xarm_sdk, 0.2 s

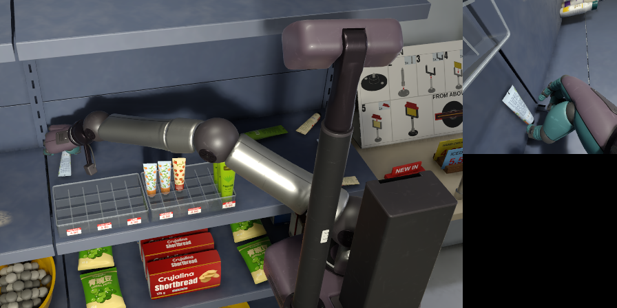R 628 594 899, 63 -9 -77, 14 99 0, 32, tips 15 14 125, 15 79 126, 6 44 74, -10 40 66, -21 39 60. Base. Camera -769 577 1967, 74 -25 -62, -29 -96 4
arm.set_servo_cartesian([627.7, 594.0, 899.2, 179.8, 39.8, 171.8])
arm.set_gripper_position(286)
arm.move_thumb(15.0, 14.1, 124.5)
arm.move_index(14.7, 79.1, 125.8)
arm.move_middle(6.1, 43.6, 74.0)
arm.move_ring(-9.9, 39.9, 66.2)
arm.move_little(-21.4, 38.8, 59.7)
base.move(0.0, 0.0, 0.0)

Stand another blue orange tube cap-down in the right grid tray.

arm.set_servo_cartesian([627.8, 593.1, 880.0, 179.8, 39.7, 171.8])
arm.set_gripper_position(214)
arm.move_thumb(15.0, 18.9, 124.5)
arm.move_index(14.7, 73.3, 125.8)
arm.move_middle(6.1, 43.6, 73.8)
arm.move_ring(-9.9, 39.9, 66.3)
arm.move_little(-21.2, 38.9, 59.7)
base.move(-0.1, 0.0, 0.0)
